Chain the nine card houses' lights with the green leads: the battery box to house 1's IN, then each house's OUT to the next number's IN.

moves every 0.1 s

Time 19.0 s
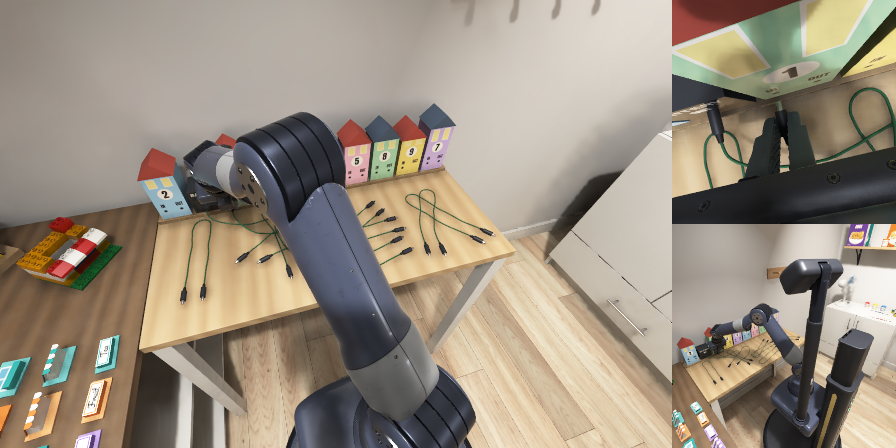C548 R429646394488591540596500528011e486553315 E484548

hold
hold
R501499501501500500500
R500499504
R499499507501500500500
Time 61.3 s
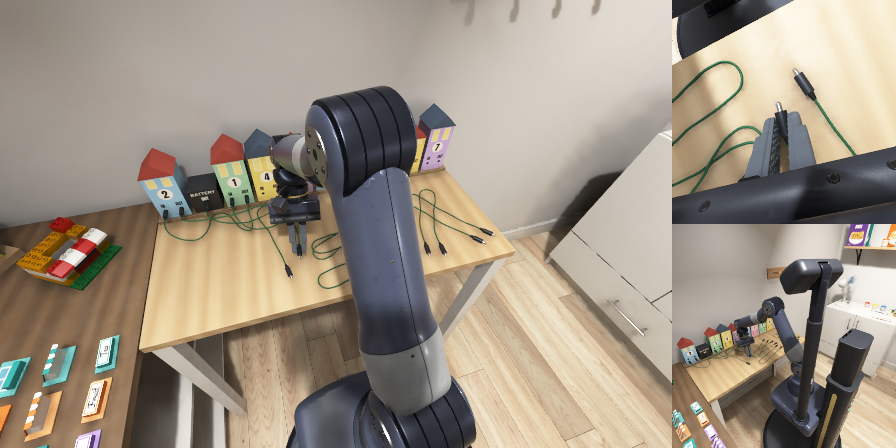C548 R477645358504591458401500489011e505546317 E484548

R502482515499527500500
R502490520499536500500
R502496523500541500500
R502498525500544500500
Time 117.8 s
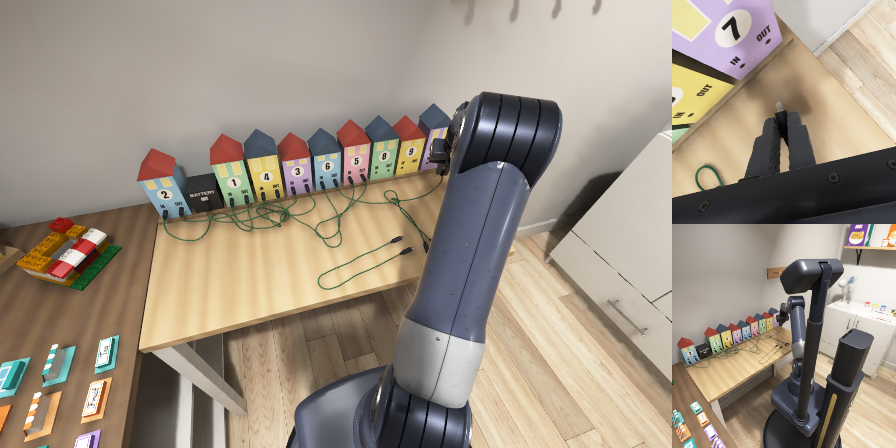C548 R575639425504591542600500491011e546553327 E484548

R494504528501467500500
R495510521501477500500
R496515514500487500500
R498513506500495500500
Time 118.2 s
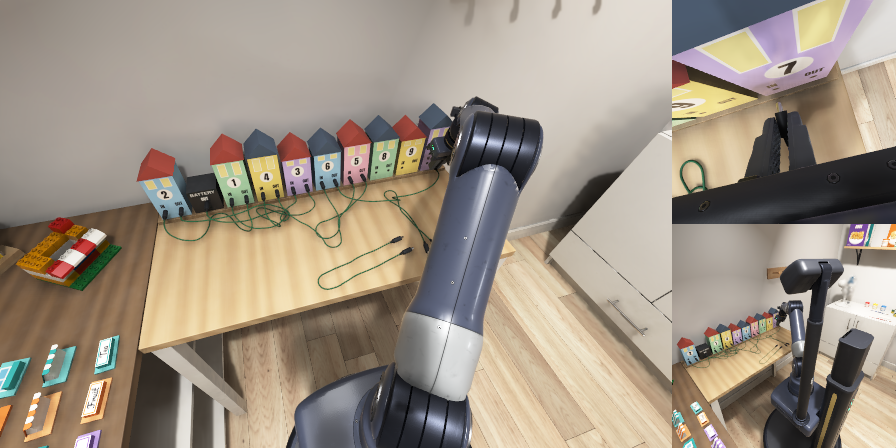C548 R573643435489591540597500526011e551563336 E484548

R499509502
R500504500
R500501500
hold
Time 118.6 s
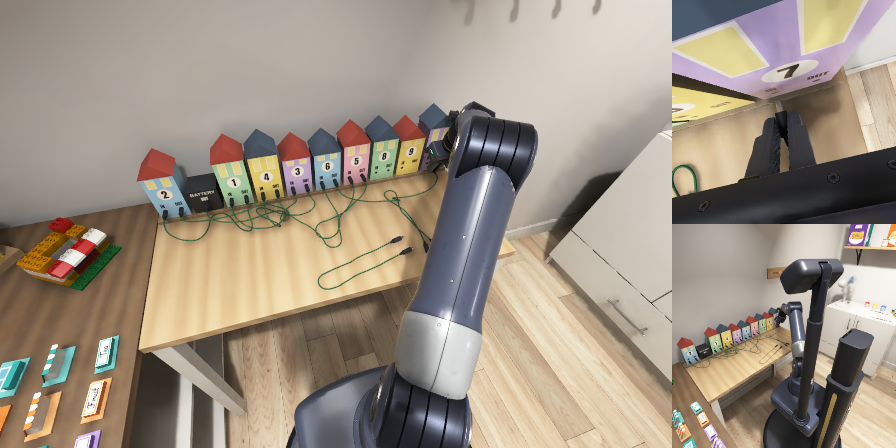C548 R573646435488591540596500527011e551564337 E484548

hold
R499499502501500500500
R498499506
R497499508
R497499508
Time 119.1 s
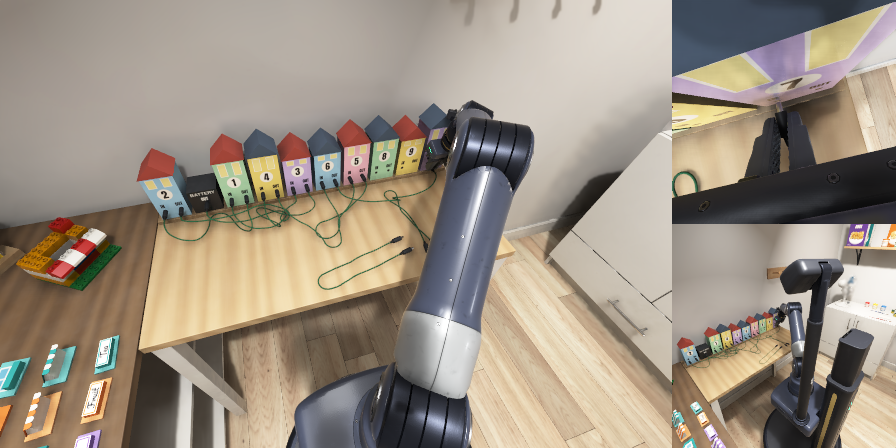C548 R572646438488590541596500527011e551566338 E484548

R497500509
R496499510501500500500
R497499509
hold
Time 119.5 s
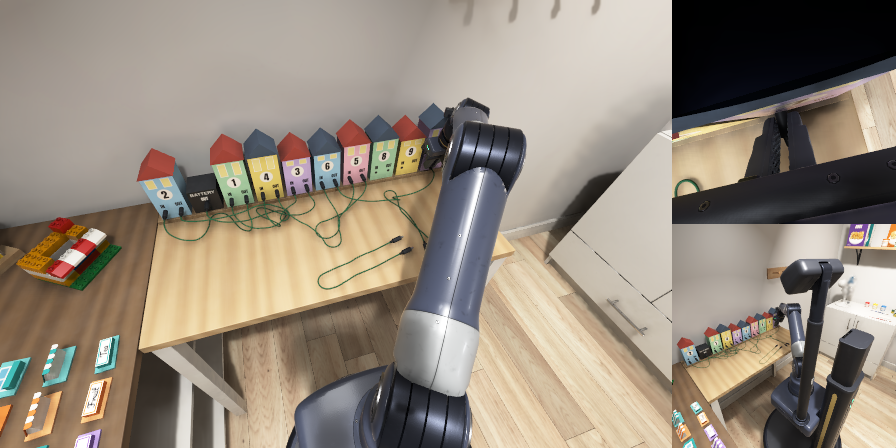C548 R571646440488591540596500527011e551568341 E484548

hold
R499499501
R500499499502500500513
hold
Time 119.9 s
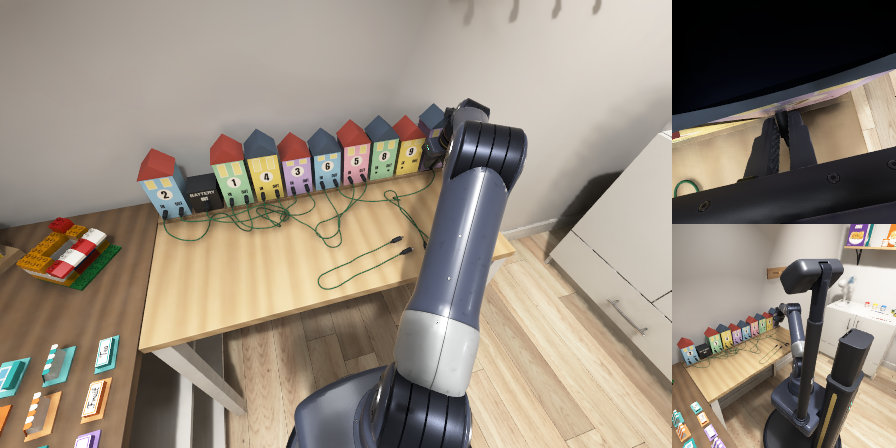C548 R572646440488590541596500527017e551568340 E484548

hold
hold
R500498498
R501494496
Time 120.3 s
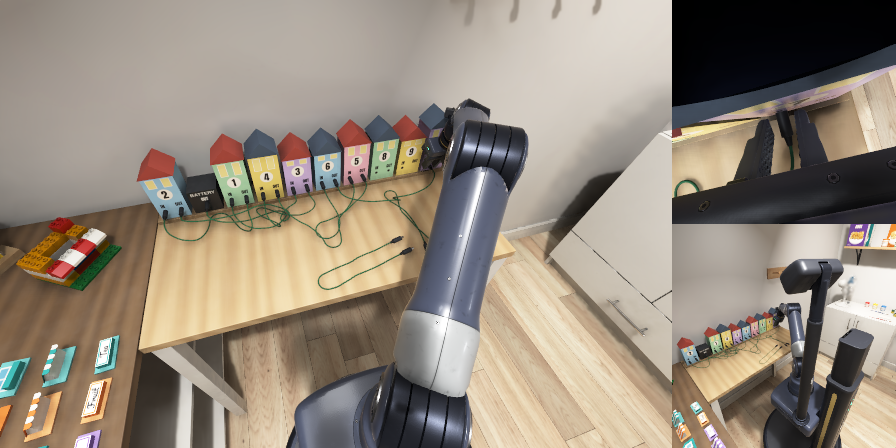C548 R572646440488590541596500527024e551567340 E484548

R501490492500502500504
R501486484500510500500
R500486476500519500500
R498490470500529500500
